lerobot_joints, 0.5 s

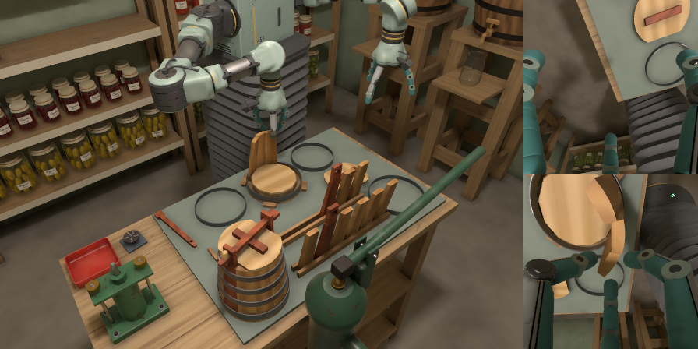R joints 82 60 -82 137 -127 113 80, 338 -249 183, -4 3 -100, -76 65 4, 34, tips 0 -26 146, 21 13 146, -22 12 146. L joints 98 13 -86 78 -124 119 -64, 544 27 277, 0 0 -100, 0 -100 0, 142, tips 0 82 147, 71 -41 147, -71 -41 147. Torso joints 406. Base. Camera 1027 -977 856, -54 53 -65, 72 69 -4
{"right_j1.pos": 81.7, "right_j2.pos": 59.6, "right_j3.pos": -81.7, "right_j4.pos": 136.9, "right_j5.pos": -127.3, "right_j6.pos": 113.5, "right_j7.pos": 79.9, "right_grip.pos": 24, "right_thumb_x.pos": 0.0, "right_thumb_y.pos": -25.5, "right_thumb_z.pos": 146.2, "right_index_x.pos": 21.1, "right_index_y.pos": 12.6, "right_index_z.pos": 146.2, "right_middle_x.pos": -21.5, "right_middle_y.pos": 12.5, "right_middle_z.pos": 146.3, "left_j1.pos": 97.5, "left_j2.pos": 12.8, "left_j3.pos": -86.3, "left_j4.pos": 78.3, "left_j5.pos": -124.4, "left_j6.pos": 119.1, "left_j7.pos": -64.1, "left_grip.pos": 100, "left_thumb_x.pos": 0.0, "left_thumb_y.pos": 82.0, "left_thumb_z.pos": 146.6, "left_index_x.pos": 71.1, "left_index_y.pos": -41.0, "left_index_z.pos": 146.5, "left_middle_x.pos": -71.1, "left_middle_y.pos": -41.0, "left_middle_z.pos": 146.5, "t1.pos": 405.9, "forward.pos": 0.0, "left.pos": 0.0, "turn_left.pos": 0.0}

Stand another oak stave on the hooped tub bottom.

{"right_j1.pos": 89.8, "right_j2.pos": 50.9, "right_j3.pos": -86.4, "right_j4.pos": 112.4, "right_j5.pos": -123.9, "right_j6.pos": 114.7, "right_j7.pos": 52.4, "right_grip.pos": 24, "right_thumb_x.pos": 0.0, "right_thumb_y.pos": -25.5, "right_thumb_z.pos": 146.0, "right_index_x.pos": 21.4, "right_index_y.pos": 12.7, "right_index_z.pos": 146.3, "right_middle_x.pos": -21.1, "right_middle_y.pos": 12.6, "right_middle_z.pos": 146.4, "left_j1.pos": 97.5, "left_j2.pos": 12.8, "left_j3.pos": -86.3, "left_j4.pos": 78.3, "left_j5.pos": -124.4, "left_j6.pos": 119.1, "left_j7.pos": -64.1, "left_grip.pos": 100, "left_thumb_x.pos": 0.0, "left_thumb_y.pos": 82.0, "left_thumb_z.pos": 146.6, "left_index_x.pos": 71.1, "left_index_y.pos": -41.0, "left_index_z.pos": 146.5, "left_middle_x.pos": -71.1, "left_middle_y.pos": -41.0, "left_middle_z.pos": 146.5, "t1.pos": 406.1, "forward.pos": 0.1, "left.pos": 0.0, "turn_left.pos": 0.0}
